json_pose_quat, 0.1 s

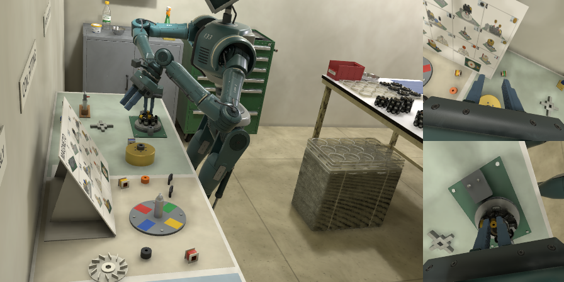R 341 25 927, 0 0 -100, -97 26 0, 14. L 480 370 1093, 61 15 -78, 24 -97 1, 36. Base. Camera 643 1778 1649, -30 -85 -42, -95 27 14
{"right": {"position": [0.341, 0.025, 0.927], "rotation": [0.001, -0.609, 0.793, 0.000], "gripper": 0.014}, "left": {"position": [0.480, 0.370, 1.093], "rotation": [0.037, -0.937, -0.117, -0.328], "gripper": 0.036}, "base": [0.000, 0.000, 0.000]}

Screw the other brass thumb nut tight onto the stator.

{"right": {"rotation": [0.001, -0.406, 0.914, 0.000], "gripper": 0.000}, "left": {"position": [0.480, 0.371, 1.093]}}
